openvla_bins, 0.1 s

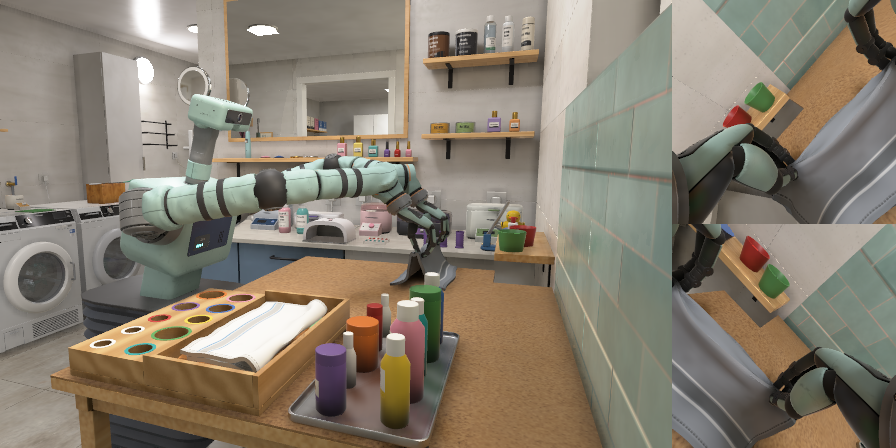R 210 70 1135, 0 99 13, 92 5 -38, 1, tips 14 34 103, 18 49 105, 3 46 105. L 278 47 1295, 0 99 14, -92 -5 38, 1, tips 13 -35 103, 17 -49 105, 4 -47 104. Base. Camera 307, 0 -99 -14

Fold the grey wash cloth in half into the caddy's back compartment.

127 119 127 128 128 128 0 128 128 128 128 128 128 128 128 128 127 120 127 128 128 128 0 128 128 128 128 129 128 128 128 128 128 128 128
